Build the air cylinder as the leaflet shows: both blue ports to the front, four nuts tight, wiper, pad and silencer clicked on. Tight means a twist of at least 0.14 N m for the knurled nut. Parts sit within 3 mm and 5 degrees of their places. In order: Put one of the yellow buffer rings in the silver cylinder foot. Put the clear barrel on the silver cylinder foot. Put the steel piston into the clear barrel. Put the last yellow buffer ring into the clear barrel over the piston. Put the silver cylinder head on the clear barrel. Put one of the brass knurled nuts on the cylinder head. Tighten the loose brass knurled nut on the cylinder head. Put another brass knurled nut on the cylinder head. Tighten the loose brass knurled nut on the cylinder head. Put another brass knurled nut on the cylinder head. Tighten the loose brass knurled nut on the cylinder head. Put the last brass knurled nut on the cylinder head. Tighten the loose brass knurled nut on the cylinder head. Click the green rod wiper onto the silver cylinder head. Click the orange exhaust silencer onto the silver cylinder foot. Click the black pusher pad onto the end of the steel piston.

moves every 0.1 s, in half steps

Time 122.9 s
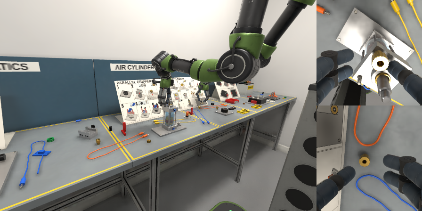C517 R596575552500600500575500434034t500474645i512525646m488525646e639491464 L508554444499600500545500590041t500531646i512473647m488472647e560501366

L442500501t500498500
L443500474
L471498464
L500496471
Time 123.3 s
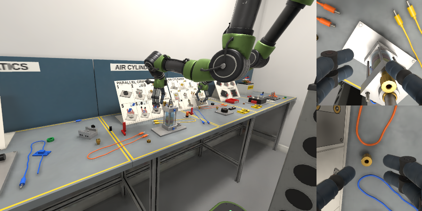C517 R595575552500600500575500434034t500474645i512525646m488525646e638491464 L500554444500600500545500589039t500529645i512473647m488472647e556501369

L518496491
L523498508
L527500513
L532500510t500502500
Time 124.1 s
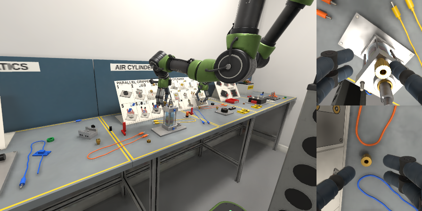C517 R595575552500600500575500434034t500474645i512525646m488525646e639491464 L507554444499600500544500590043t500533646i512473647m488472647e560501366

L498500515t500496500
L466500526
L459500524
hold
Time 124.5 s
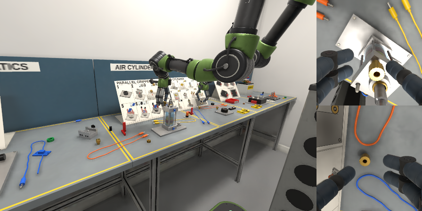C517 R595575552500600500575500434034t500474645i512525646m488525646e639491464 L505554447500600500545500589040t500529646i512473647m488472647e557501369

hold
L499498498
hold
hold
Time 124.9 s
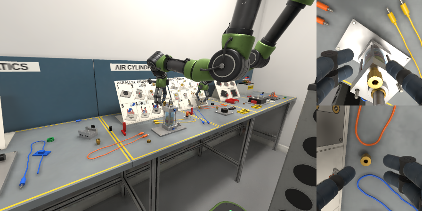C517 R595575552500600500575500434034t500474645i512525646m488525646e639491464 L503554448500600500545500589040t500529646i512473647m488472647e556501370

L485500475
L472500458
L481500455
L502498468
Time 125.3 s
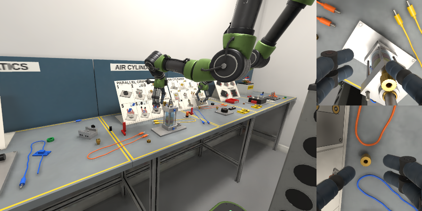C517 R595575552500600500575500434034t500474645i512525646m488525646e639491464 L500554443500600500545500589039t500529646i512473647m488472647e556501369

L516498491
L523498508
L528500513
L534500509t500501500
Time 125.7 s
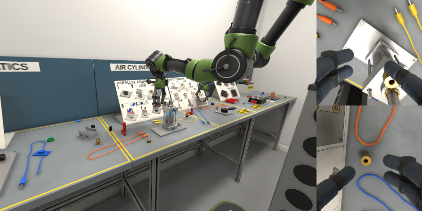C517 R595575552500600500575500434034t500474645i512525646m488525646e639491464 L501554443499600501544500590037t500527645i512473647m488472647e558501368

L539500500
L543500492t500503500
L542500493
L532500502t500496499
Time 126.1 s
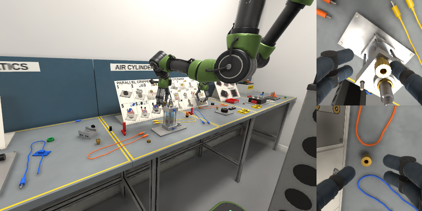C517 R595575552500600500575500434034t500474645i512525646m488525646e639491464 L507554444499600500544500590043t500533646i512473647m488472647e560501365

L498500515t500495499
L462500521
L442500501t500499500
L443500474
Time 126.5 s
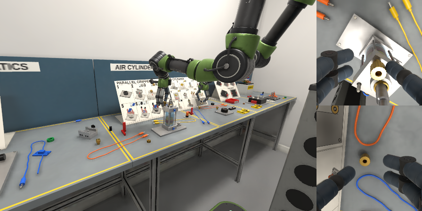C517 R595575552500600500575500434034t500474645i512525646m488525646e639491464 L504554446500600500545500589039t500529645i512473647m488472647e557501368

L471498464
L500496471
L518496491
L523498508
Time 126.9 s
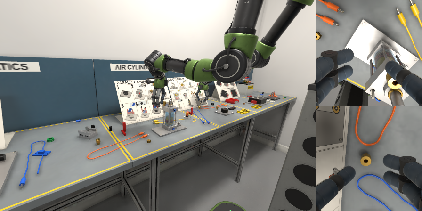C517 R595575552500600500575500434034t500474645i512525646m488525646e639491464 L500553442499600501544500590039t500529645i512473647m488472647e557501368

L528502513
L532502510
L535502501t500501501
L537502492t500501501
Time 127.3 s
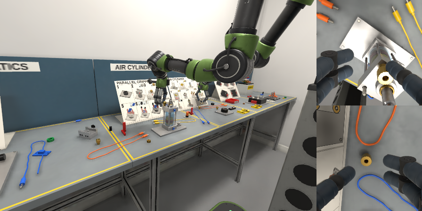C517 R595575552500600500575500434034t500474645i512525646m488525646e639491464 L504554444499600501544500590041t500531646i512473647m488472647e558501367

L537500492t500499500
L528500503t500496499
L498500515t500495499
L465500522
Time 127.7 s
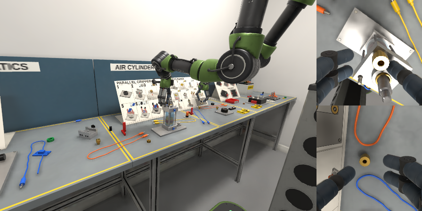C517 R595575552500600500575500434034t500474645i512525646m488525646e639491464 L508554444499600500545500590040t500530646i512473647m488472647e560501366

L444500501t500499500
L445500474
L471498462
L498496471
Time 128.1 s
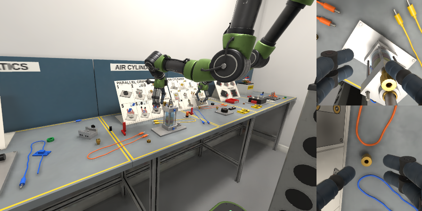C517 R595575552500600500575500434034t500474645i512525646m488525646e638491464 L500554443500600500545500589039t500529646i512473647m488472647e556501369

L516496491
L523498508
L528502513t500501500
L534502509
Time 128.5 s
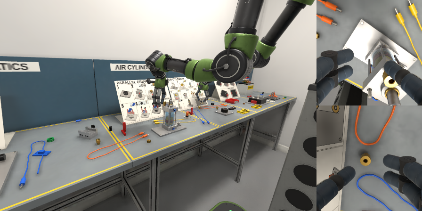C517 R595575552500600500575500434034t500474645i512525646m488525646e639491464 L501554443499600501544500590037t500527645i512473647m488472647e558501368

L539500500
L541500491t500502500
L540500493
L530500502t500496499
